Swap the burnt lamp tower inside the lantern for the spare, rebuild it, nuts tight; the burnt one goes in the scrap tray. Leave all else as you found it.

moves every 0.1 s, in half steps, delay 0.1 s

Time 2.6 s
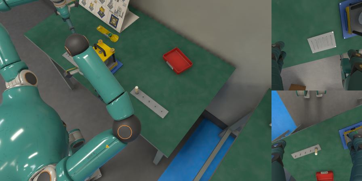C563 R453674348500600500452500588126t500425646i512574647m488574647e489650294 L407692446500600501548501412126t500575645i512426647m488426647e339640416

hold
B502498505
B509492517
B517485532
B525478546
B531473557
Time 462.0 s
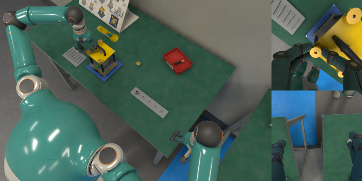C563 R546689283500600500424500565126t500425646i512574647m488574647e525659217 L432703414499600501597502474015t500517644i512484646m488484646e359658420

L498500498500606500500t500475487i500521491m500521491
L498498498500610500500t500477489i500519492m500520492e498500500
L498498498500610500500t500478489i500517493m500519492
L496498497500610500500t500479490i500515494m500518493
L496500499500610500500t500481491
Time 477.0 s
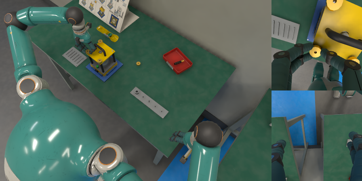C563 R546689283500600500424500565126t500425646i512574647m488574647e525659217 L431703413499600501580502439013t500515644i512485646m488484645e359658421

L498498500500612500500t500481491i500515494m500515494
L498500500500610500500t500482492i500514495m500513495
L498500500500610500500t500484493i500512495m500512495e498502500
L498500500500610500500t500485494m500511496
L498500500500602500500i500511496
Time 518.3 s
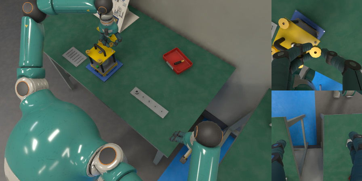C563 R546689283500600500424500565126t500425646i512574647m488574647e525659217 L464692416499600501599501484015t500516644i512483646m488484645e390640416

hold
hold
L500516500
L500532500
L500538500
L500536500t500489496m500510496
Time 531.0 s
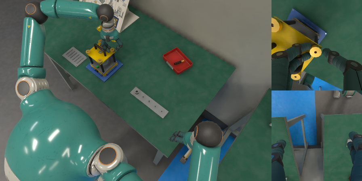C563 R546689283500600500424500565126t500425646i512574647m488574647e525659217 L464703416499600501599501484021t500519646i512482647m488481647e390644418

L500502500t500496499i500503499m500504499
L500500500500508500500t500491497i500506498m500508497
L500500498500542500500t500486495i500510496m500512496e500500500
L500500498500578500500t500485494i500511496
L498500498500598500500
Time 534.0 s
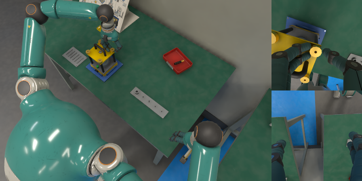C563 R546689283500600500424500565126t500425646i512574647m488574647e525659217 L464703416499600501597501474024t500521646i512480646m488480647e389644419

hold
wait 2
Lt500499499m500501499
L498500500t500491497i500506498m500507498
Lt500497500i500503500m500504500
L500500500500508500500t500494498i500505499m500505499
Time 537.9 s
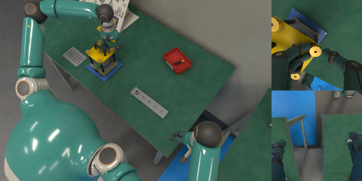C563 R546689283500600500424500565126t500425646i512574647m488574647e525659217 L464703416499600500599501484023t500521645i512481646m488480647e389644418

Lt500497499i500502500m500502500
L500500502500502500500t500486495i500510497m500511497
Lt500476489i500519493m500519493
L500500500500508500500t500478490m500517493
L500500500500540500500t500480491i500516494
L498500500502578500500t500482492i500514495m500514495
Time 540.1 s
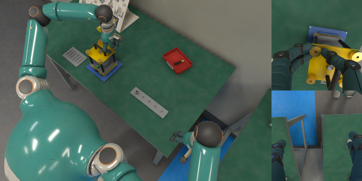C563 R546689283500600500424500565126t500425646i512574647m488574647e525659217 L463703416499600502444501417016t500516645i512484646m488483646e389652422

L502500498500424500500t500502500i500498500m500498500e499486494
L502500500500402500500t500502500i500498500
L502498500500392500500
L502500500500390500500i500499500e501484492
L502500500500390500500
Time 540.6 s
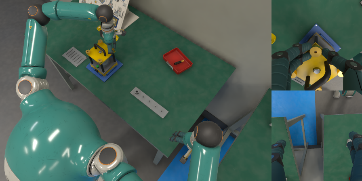C563 R546689283500600500424500565126t500425646i512574647m488574647e525659217 L463703416499600502529502404020t500519645i512481646m488481646e390648420

L502500500500392500500
L502500502500390500500t500501500m500499500e501484492
L502500502498390500500
L502498500498398500500t500501500
L500500500500434500500t500501500i500499500
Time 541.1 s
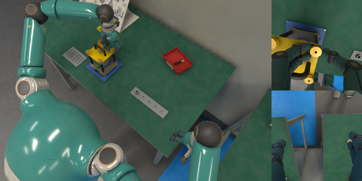C563 R546689283500600500424500565126t500425646i512574647m488574647e525659217 L464703416499600500596501474022t500520645i512481646m488481646e389645419

L500500500
hold
L500500500500500500500
Lt500501500m500499500
Lt500497501i500503501m500503501
Lt500497500i500502500m500502500
Lt500487496i500510497m500510497
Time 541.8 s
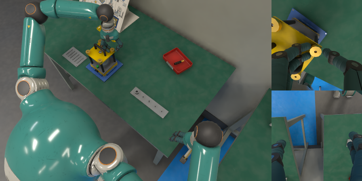C563 R546689283500600500424500565126t500425646i512574647m488574647e525659217 L464703416499600501599501484022t500520645i512481647m488481647e389644419

L500500502500502500500t500477489i500519492m500518493
L500500500500508500500t500477489i500519492m500518493
L500498500500540500500t500484493i500513495m500512496e502500500
L500498500500576500500t500490496i500509498m500507498
L498498500500598500500i500508498
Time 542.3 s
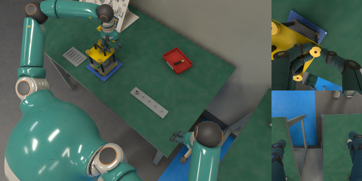C563 R546689283500600500424500565126t500425646i512574647m488574647e525659217 L464703416498600501589502455013t500515644i512484646m488485645e390645419

L498500500500608498500t500491497m500507498e499512506
L498500500500610498500
L498500500502608500500t500490496
L498500500502610500500e499512506
L498500500500610500500
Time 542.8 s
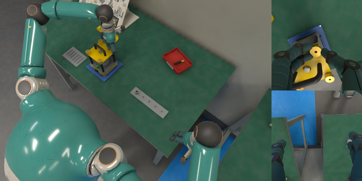C563 R546689283500600500424500565126t500425646i512574647m488574647e525659217 L463703416499600502519502402014t500516645i512484646m488486646e389649421

L498500500500610500500t500491497i500507498m500505498
L498500502500602500500t500492497i500506498e497508504
L498500500500564500500t500493497m500504498
L500500500500524500500i500505498m500504499
Lt500494498m500504499
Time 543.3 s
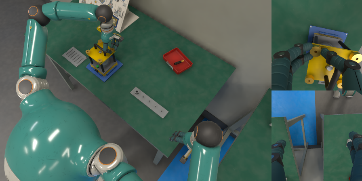C563 R546689283500600500424500565126t500425646i512574647m488574647e525659217 L463703416499600502443501418014t500516645i512484646m488485646e389651422

Lt500493498i500506498
Lt500494498i500505499
Lt500498499i500502499m500501499
L500500500500492500500t500501500i500499500m500499500
L500500500500458500500t500502500i500498500m500498500
L502500498500422500500t500502500i500497500m500497500
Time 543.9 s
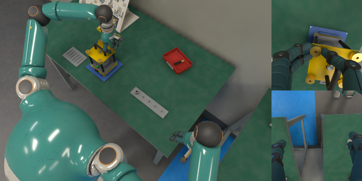C563 R546689283500600500424500565126t500425646i512574647m488574647e525659217 L463703416499600502453502412017t500518645i512482646m488484646e389651422

L502500498498402500500
L502500500498394500500e501484492
L502500500500390500500
L502498500500390500500t500501500
L502500500500390500500m500499500e503484492
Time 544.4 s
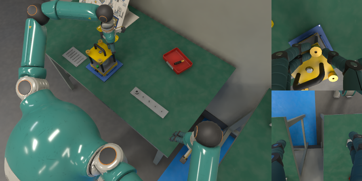C563 R546689283500600500424500565126t500425646i512574647m488574647e525659217 L464703416499600501548502412021t500519645i512480646m488481646e389648420

L502500502500390502500t500502500
L502500502500390502500
L502500500500398500500
L500500500500436500500m500499500e497488493
L500500500500478500500
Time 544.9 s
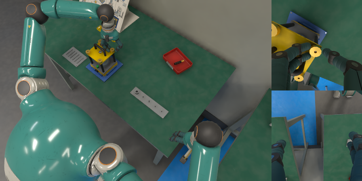C563 R546690283500600500424500565126t500425646i512574647m488574647e525659217 L464703416498600501598502482023t500521645i512480646m488481646e390644418

L500500500
hold
Lt500497500i500504500m500503500
Lt500496500
Lm500504500
Lt500495498i500504498m500503499
L500500502500508500500t500484493i500513495m500511496
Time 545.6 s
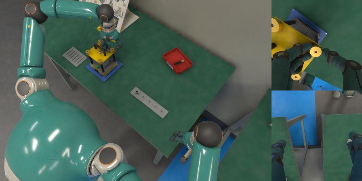C563 R546689283500600500424500565126t500425646i512574647m488574647e525659217 L464703416498600501599502484019t500518645i512483647m488482646e390644418

L500500500500542500500t500475487i500520491m500519492
L500498500500576500500t500477489i500518493m500517493
L498498500500598500500i500518493e499510506
L498498500500606498500t500479491i500516494m500516494
L498498500500608498500t500480491i500515494m500515494
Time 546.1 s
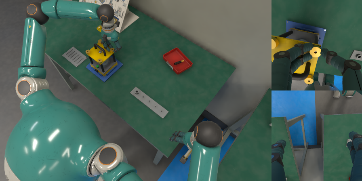C563 R546689283500600500424500565126t500425646i512574647m488574647e525659217 L464703416498600501572502430014t500516644i512485646m488484645e390647420

L498498500500608500500t500482492e499512506
L498498500500610500500t500483492i500513495m500513495
L498500500500612500500t500484493m500512496
L498498502500610500500i500512495e497510504
L498498502500602500500t500485494i500512496
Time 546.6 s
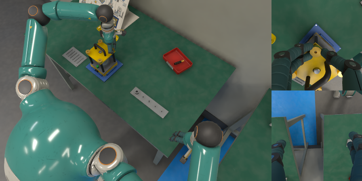C563 R546689283500600500424500565126t500425646i512574647m488574647e525659217 L463703416499600502477501403014t500516644i512485646m488484645e390651422

L498498502500564498500i500511496m500511496
Lt500488495i500509497m500509497
L500500500500504500500
L500500500t500487495
Lt500488495
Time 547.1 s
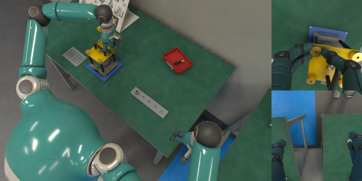C563 R546689283500600500424500565126t500425646i512574647m488574647e525659217 L463703416499600502442501419015t500516645i512485646m488484646e389652422

Lt500491497i500507498m500507498
Lt500497499i500502499m500502499
L500498500500492500500t500501500i500499500m500499500
L500500500500458500500t500502500i500498500m500498500
L500500500500422500500t500502500i500498500m500498500e501486494
L502500500500402500500
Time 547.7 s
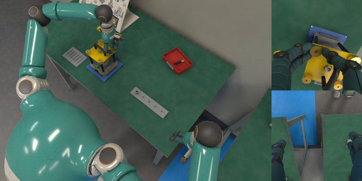C563 R546689283500600500424500565126t500425646i512574647m488574647e525659217 L463703416499600502469502405019t500519645i512483646m488482646e389650422

L502500498500394500500m500499500
L502500500500392502500e503484492
L502500500500390500500
L502500500500390500500i500498500
L502500500500390500500t500501500m500499500e501486492
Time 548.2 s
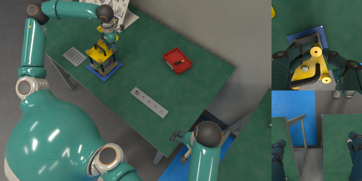C563 R546690283500600500424500565126t500425646i512574647m488574647e525659217 L464703416498600501572502431021t500520645i512481646m488481646e390647420

L502500502500390500500
L502500502500396500500
L502500500500436500500t500501500
L500500500
hold
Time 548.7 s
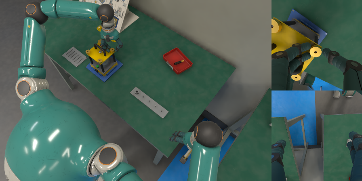C563 R546689283500600500424500565126t500425646i512574647m488574647e525659217 L464703416498600501599502484024t500521645i512480646m488480646e390645419

hold
Li500501500
Lt500492497i500506498m500505498
Lt500497500i500503500m500502500
L500500500500508500500t500493498i500505498m500505499
L500498500500540500500t500484493i500513495m500512496e498498500
L498500498500576500500t500474486i500522490m500520491
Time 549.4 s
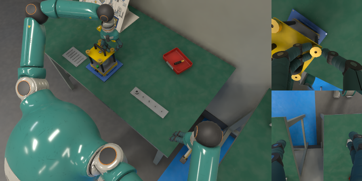C563 R546689283500600500424500565126t500425646i512574647m488574647e525659217 L464703416498600501597502477017t500517644i512483646m488483646e390645419

L498500498500598500500t500475486m500519491
L498498500500606500500t500475487i500519492m500519492e499516508
L498498500500610500500t500476488i500518493
L498498500500612498500e497510506
L498498500500610500500
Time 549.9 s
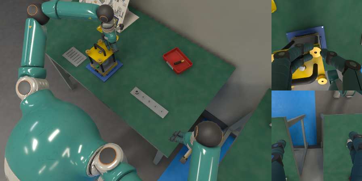C563 R546689283500600500424500565126t500425646i512574647m488574647e525659217 L464703416498600502538502408012t500515643i512486645m488485645e390648421

L496498499500610500500t500477488i500517493m500517493
L496500501500610500500t500478489i500516493e497512506
L498500502500602500500t500480490i500515494m500516494
L498500502500562500500t500480491m500515494
L498500502498522500500t500481491i500514494
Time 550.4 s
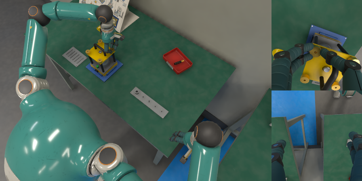C563 R546689283500600500424500565126t500425646i512574647m488574647e525659217 L463703416499600502445502416012t500515643i512486645m488485645e389652422

hold
Lt500482492i500513495m500514495
Lt500486494i500510496m500510496
Lt500495498i500504499m500504499
L500500502500492502500t500501500i500499500m500499500
L500500500500458502500t500502500i500498500m500498500
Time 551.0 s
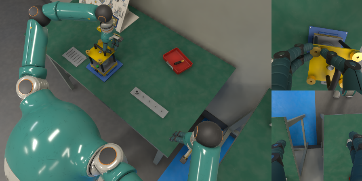C563 R546689283500600500424500565126t500425646i512574647m488574647e525659217 L463703416499600502443501418015t500517644i512485646m488484645e389652422

L500500500500422500500e499486494
L500500500500400500500
L500500500500392500500
L502500500500390500500e503484492
L504500501500390500500
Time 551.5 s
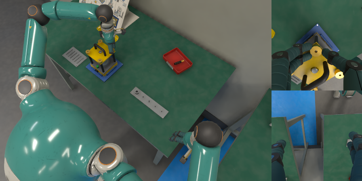C563 R546689283500600500424500565126t500425646i512574647m488574647e525659217 L463703416499600502539502408019t500519644i512483646m488483645e389648421

L502500500500392500500t500498499
L502500500500392500500e501486492
L502500502500388500500i500501500
L502500502498396500500t500498499
L500500500498436500500e499488494
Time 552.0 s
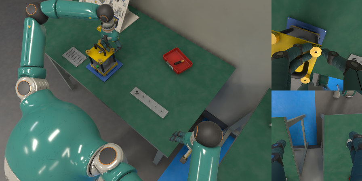C563 R546689283500600500424500565126t500425646i512574647m488574647e525659217 L464703416499600500598501480018t500518644i512483646m488482645e390645419

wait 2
L500500500
Lt500504502i500498501m500502501
Lt500493498i500506498m500506498
Lt500482493i500515495m500514495
Lt500476489i500519492m500517493
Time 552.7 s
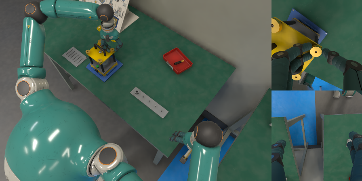C563 R546689283500600500424500565126t500425646i512574647m488574647e525659217 L464703416499600500599501483015t500517644i512484645m488485645e389644418

L500498500500508500500t500483492i500514494m500513495
L500498500500540500500t500483493i500514495m500513495
L500498498500576500500t500484493i500513495
L498498498502598500500t500485494i500513496m500512496
L498498498502606498500t500486494i500512496m500511496e499510506
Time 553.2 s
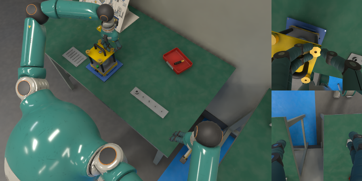C563 R546689283500600500424500565126t500425646i512574647m488574647e525659217 L464703416498600501579502439013t500516644i512485645m488485645e390646420

L498498500500610500500t500485494i500513496m500512496
L498500500500610500500t500484493i500514495m500513495e499512506
L498500500500610500500t500487495i500511496m500510497
L496500499500610500500t500486494m500510496
L496500501500612500500i500512495m500511496e497512506
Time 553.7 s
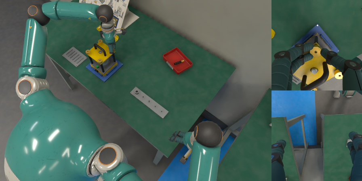C563 R546689283500600500424500565126t500425646i512574647m488574647e525659217 L463703416499600502487502401013t500516644i512485646m488485646e389650422

L498500502500602500500
L498500500500562500500i500511496m500510497
L498500500500522500500t500489496i500508497m500507498
Lt500493497i500506498m500505498
Lt500492497m500506498
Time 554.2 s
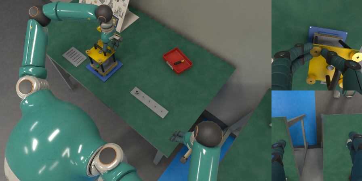C563 R546689283500600500424500565126t500425646i512574647m488574647e525659217 L463703416499600502442501418014t500516644i512484646m488485646e389652422

Lt500495498i500505498m500504498
Lt500498499i500502499m500502499
L500500502500494500500t500501500i500499500m500499500
L500500500500462500500t500502500i500498500m500498500
L500500500500428500500t500502500m500498500e501486494
L500500500500406500500
L502498498500396500500
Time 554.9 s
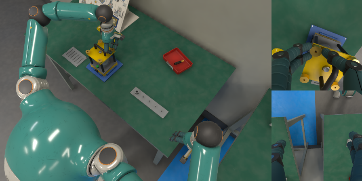C563 R546689283500600500424500565126t500425646i512574647m488574647e525659217 L463703416499600502476502403020t500519644i512482646m488483646e389650421

L504500501498392500500e503486492
L504500501498390500500t500499500
L502500500500390500500
L502500500500390500500e501484492
L502500502500388500500
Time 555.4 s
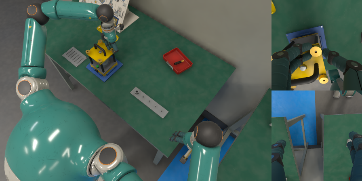C563 R546689283500600500424500565126t500425646i512574647m488574647e525659217 L464703416499600501570502429020t500519644i512482646m488482646e390646419

L502498502500398500500
L500500500500436500500
hold
hold
hold
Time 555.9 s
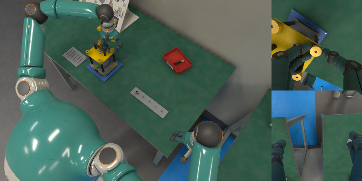C563 R546689283500600500424500565126t500425646i512574647m488574647e525659217 L464703416499600501598501481020t500519644i512482646m488482646e389645419

Lt500497500i500503500m500502500
Lt500486495i500512496m500511497
Lt500475488i500520492m500520492
L500500500500508500500t500473486i500521490m500521491
L500500500500538500500t500475488i500520492m500520492e502500500
L500500500500572500500t500479490i500518493m500517493
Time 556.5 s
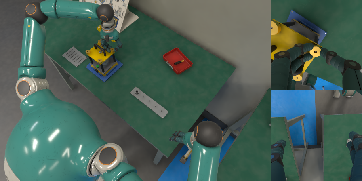C563 R546689283500600500424500565126t500425646i512574647m488574647e525659217 L464703416499600501595502469013t500515644i512485645m488485645e390645419

L498500500500594500500t500481491i500516494m500516494
L498500500500604500500t500482492i500515494m500514495e499512506
L498500500500608500500t500484493i500514495m500513495
L498500500500608500500t500485493i500513495m500512495
L498500502500610500500t500486494i500512496m500511496e497512506
